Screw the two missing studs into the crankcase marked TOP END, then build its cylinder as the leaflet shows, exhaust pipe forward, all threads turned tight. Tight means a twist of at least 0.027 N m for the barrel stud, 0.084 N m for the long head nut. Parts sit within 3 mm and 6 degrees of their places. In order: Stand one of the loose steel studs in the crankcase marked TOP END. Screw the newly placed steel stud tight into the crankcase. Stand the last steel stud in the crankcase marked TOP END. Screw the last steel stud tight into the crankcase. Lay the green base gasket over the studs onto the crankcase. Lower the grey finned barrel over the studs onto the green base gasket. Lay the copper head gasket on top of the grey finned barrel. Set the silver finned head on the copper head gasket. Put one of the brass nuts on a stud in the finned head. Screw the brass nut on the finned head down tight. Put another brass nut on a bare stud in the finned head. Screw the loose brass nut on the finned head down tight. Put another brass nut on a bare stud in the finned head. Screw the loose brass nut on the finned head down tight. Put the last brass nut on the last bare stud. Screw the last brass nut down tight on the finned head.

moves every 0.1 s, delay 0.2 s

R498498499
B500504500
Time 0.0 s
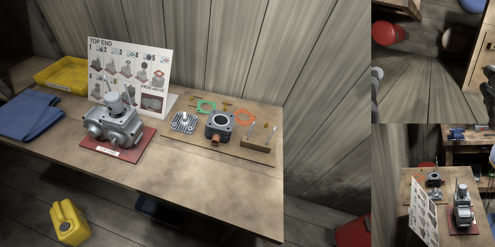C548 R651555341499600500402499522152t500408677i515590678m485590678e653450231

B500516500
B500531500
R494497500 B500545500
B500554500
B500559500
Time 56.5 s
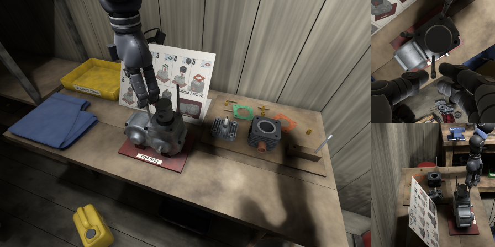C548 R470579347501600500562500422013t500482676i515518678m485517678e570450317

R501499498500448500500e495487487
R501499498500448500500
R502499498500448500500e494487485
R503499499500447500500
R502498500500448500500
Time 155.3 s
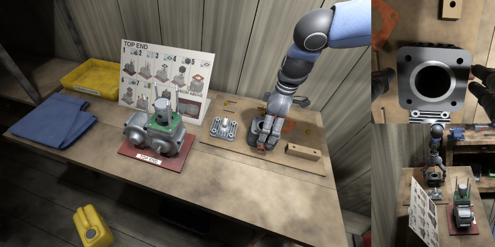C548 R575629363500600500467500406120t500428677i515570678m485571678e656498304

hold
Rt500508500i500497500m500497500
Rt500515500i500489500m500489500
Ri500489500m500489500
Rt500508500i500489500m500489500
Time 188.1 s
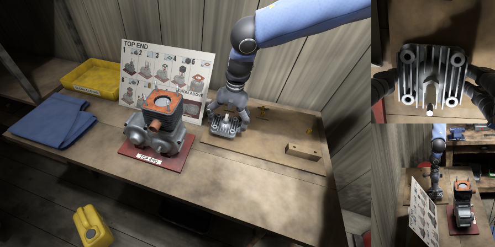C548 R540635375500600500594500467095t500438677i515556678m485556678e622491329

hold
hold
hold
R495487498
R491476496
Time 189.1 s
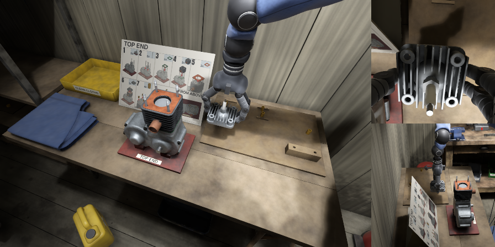C548 R534616372501600500594500467095t500438677i515556678m485556678e619481324

R478442490e488471483
R477443491e488472483
R477443490499499500500e487473483
R476443489e486473483
R473445488e484475484
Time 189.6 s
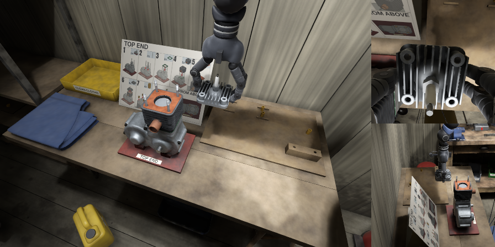C548 R523587367501600500594499467095t500438677i515556678m485556678e613465315

R465457485e479480491
R456471480e474486499
R449485477499500500500e469492506
R446492476e467495510
R450494477e469497510
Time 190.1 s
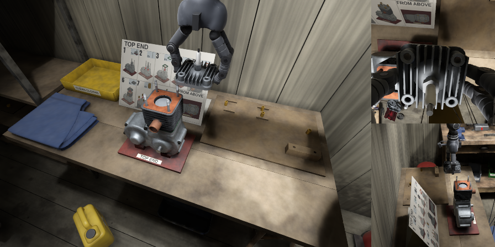C548 R506566359501600500595499468095t500438677i515556678m485556678e603452309

R455492479e472497508
R464496483e478500507
R474501487e484502508
R485506493e493505508
R493508497e498506507
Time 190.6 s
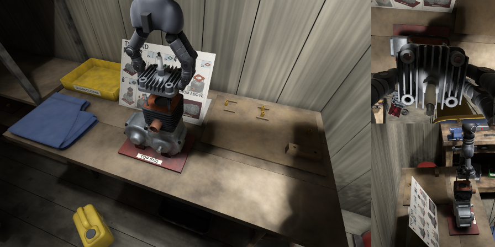C548 R484564349501600499595499467095t500438677i515556678m485556678e587449313

R498506499e502506505
R499501499500500501500e503503502
hold
hold
R502499508
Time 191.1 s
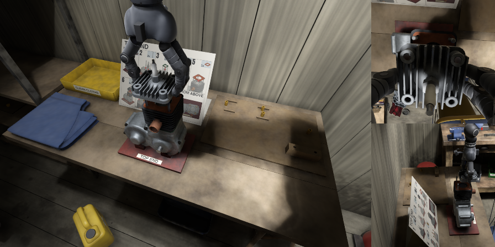C548 R481568348500600499595500467095t500438677i515556678m485556678e584451315

R505501515
R505503515
R502504508
R500503502
R498501499
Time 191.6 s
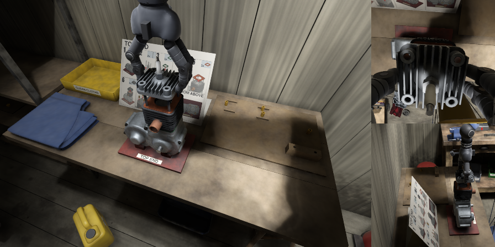C548 R483569353500600499595500468095t500438677i515556678m485556678e585452316

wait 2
R499498499
hold
R499498499
R499499499
R499500499501500500500
R499502499
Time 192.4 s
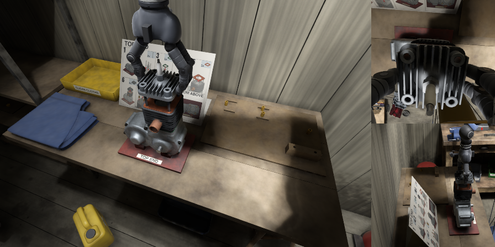C548 R483570353500600499595500468095t500438677i515556678m485556678e585453317

R499503499
R499504499
R499503499
R499501499
hold
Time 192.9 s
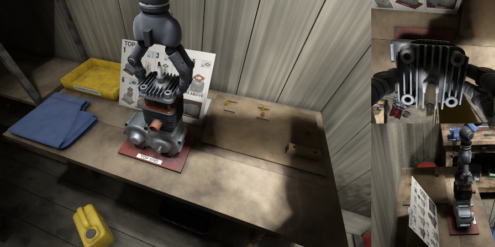C548 R483573353500600500595500468095t500438677i515556678m485556678e585454318

hold
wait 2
R498505499
R498512499
R499516499
R499514500
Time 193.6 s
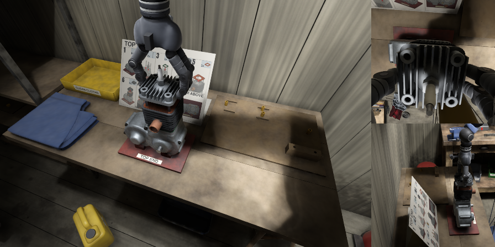C548 R483575353500600500595500468095t500438677i515555678m485555678e585455319

R499511499e499506506
R499507499e499503504
R499504499e500503503
R499503499t500526498i500479498m500479498e500503502
Rt500509500i500493500m500493500
